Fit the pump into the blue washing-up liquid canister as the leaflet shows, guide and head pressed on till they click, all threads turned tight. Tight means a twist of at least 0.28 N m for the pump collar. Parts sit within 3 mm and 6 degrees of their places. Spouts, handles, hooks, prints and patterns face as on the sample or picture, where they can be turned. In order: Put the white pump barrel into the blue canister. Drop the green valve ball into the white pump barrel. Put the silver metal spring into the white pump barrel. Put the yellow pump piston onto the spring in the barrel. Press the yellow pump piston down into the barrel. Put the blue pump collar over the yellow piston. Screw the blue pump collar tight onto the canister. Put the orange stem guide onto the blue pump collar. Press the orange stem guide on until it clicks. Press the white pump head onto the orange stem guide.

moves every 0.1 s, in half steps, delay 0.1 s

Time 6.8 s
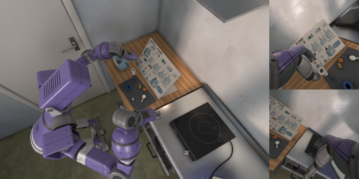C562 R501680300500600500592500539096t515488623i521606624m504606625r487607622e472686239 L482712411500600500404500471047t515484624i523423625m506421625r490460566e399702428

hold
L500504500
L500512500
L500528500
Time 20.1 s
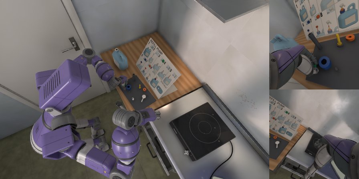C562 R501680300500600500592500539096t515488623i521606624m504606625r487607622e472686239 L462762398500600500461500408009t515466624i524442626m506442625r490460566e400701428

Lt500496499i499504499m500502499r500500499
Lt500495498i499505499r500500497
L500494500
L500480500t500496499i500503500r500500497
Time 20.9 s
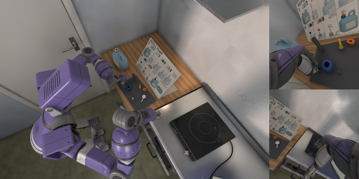C562 R501680300500600500592500539096t515488623i521606624m504606625r487607622e472686239 L462753398500600500461500408005t515464624i524444626m507444625r490459561e399698429

L492414559e456456525
L487416574500498500500e443458528
L484418584e440462524
L485426586500496500500e442470520
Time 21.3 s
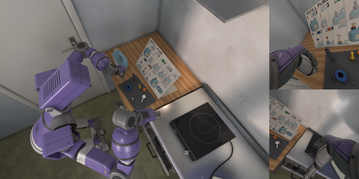C562 R501680300500600500592500540096t515488623i521606624m504606625r487607622e472686239 L460736409500600500461500408005t515464624i524444626m507444625r490459561e391689433

L483432590500494500500e443472516
L479442591500492500500
L478450595500490500500
L474462599500488500500
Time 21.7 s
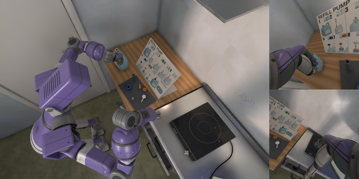C562 R501680300500600500592500540096t515488623i521606624m504606625r487607622e472686239 L456721427500600500465500406005t515464624i524444626m507444625r490459561e380683437

L471470606502484500500
L469480608502482500500
L468488602500482500500t501496499i499503499e470496503
L471494593500482500500e476494502
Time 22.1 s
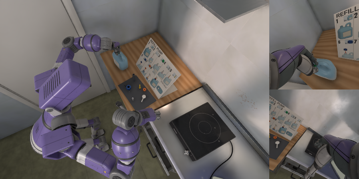C562 R501680300500600500592500540096t515488623i521606624m504606625r487607622e472686239 L451715449500600500475500403005t515464624i524444626m507444625r490459561e371682438

L477496573502484500500
L485500548502490500500r500500499
L491500527502494500500
hold
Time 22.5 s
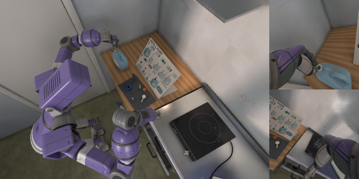C562 R501680300500600500592500539096t515488623i521606624m504606625r487607622e472686239 L446714464500600499485499401005t515464624i524445626m507444625r490459561e368681439

L500500502
Lt502497499
hold
L502504500
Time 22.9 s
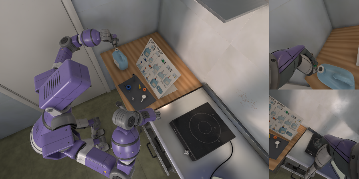C562 R501680300500600500592500539096t515488623i521606624m504606625r487607622e472686239 L445714466500600500486500401005t515464624i524445626m507444625r490459560e367681439

L502510502
L504518502
L504528502
L502532502
